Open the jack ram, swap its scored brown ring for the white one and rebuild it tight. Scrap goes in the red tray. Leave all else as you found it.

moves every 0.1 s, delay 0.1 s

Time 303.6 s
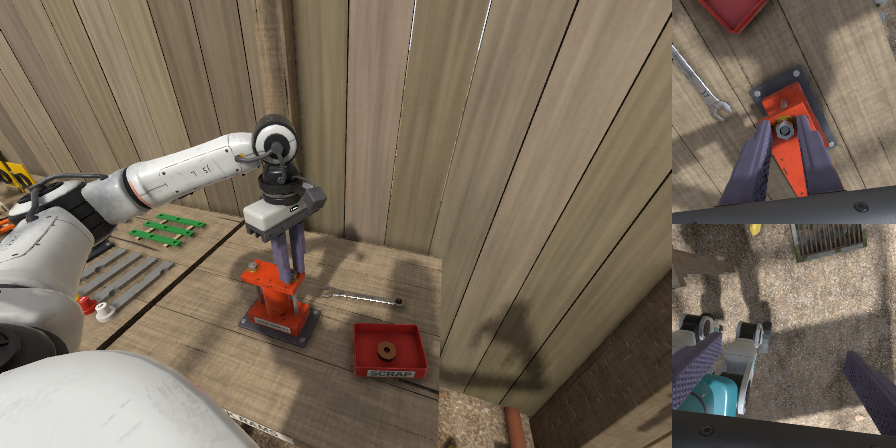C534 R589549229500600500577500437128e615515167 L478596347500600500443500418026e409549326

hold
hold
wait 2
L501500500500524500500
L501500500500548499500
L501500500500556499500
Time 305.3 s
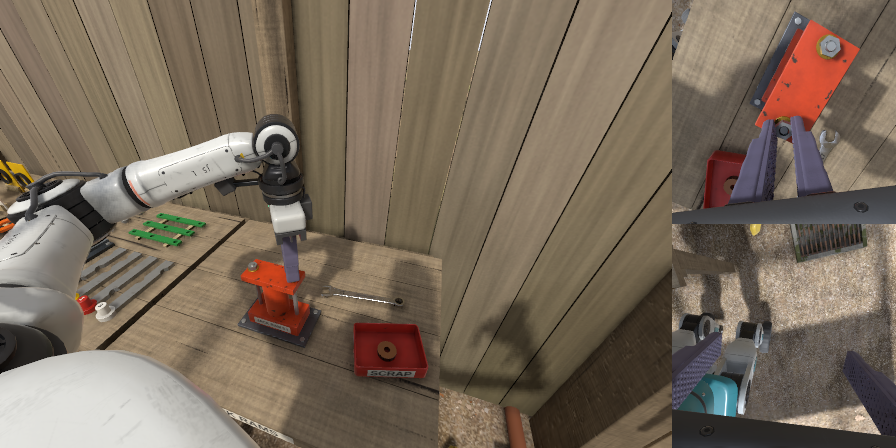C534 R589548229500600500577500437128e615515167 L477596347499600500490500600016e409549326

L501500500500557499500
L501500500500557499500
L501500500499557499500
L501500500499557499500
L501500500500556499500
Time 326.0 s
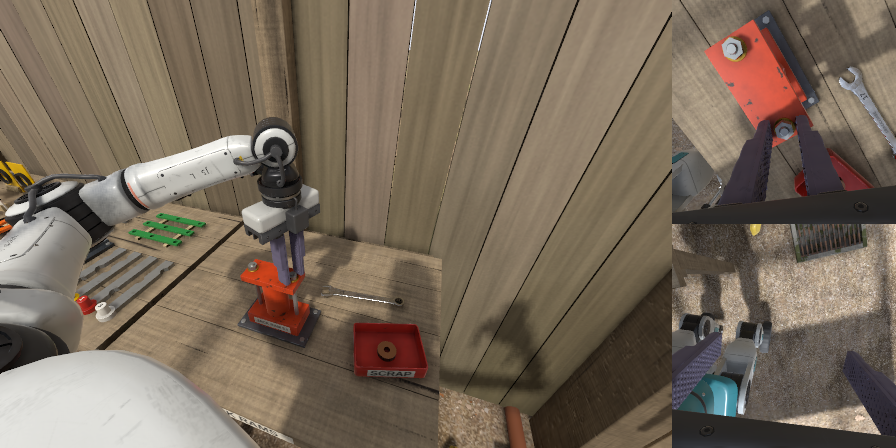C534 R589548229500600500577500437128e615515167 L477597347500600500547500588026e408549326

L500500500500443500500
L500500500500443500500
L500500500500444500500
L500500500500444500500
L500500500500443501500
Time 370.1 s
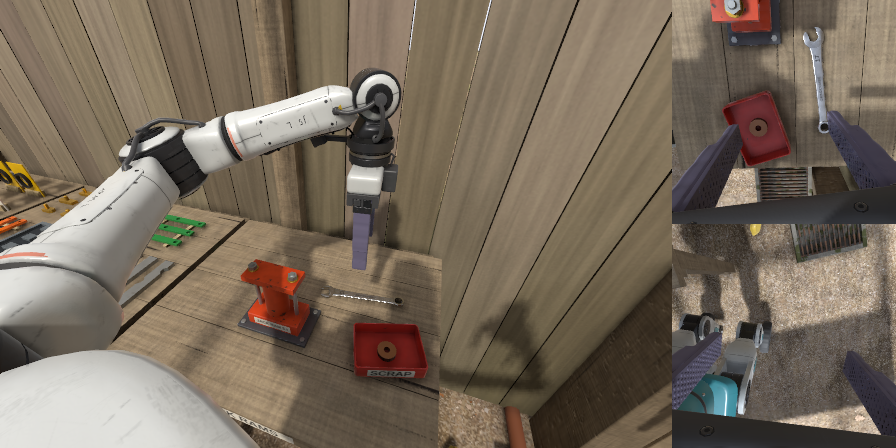C534 R589549229500600500577500437128e615515167 L512582350500600500521500598090e441535338

hold
hold
hold
hold
hold
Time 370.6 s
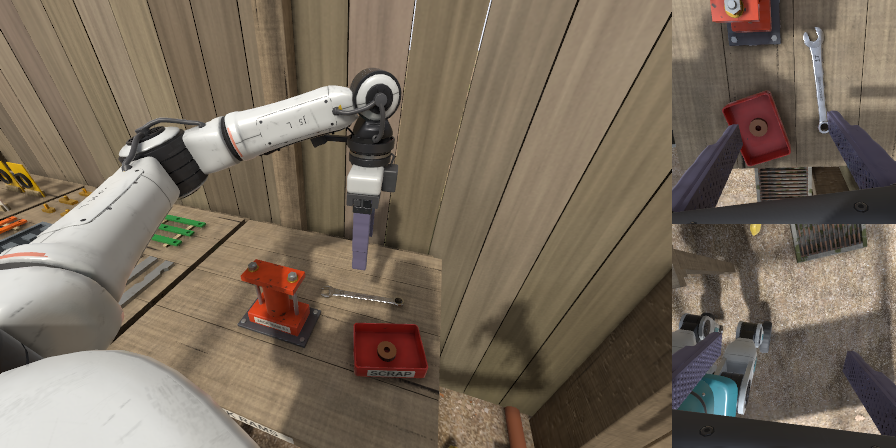C534 R589549229500600500577500437128e615515167 L512582350500600500521500598090e441535338

done
